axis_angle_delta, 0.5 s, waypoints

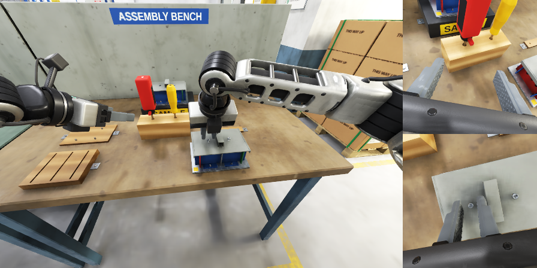R 470 0 96, 34 6 -94, 17 -99 0, 21. L 460 248 166, 77 -31 -55, -37 -93 0, 72. Base. Camera 126 4 373, 78 4 -63, 5 -100 0

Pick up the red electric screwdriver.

right position: -0.6 -5.6 4.7; rotation: 0.23 -0.83 0.52 9.1
left position: 4.8 -3.2 0.9; rotation: 0.00 0.04 1.00 21.4
base: 0.0 0.0 0.0
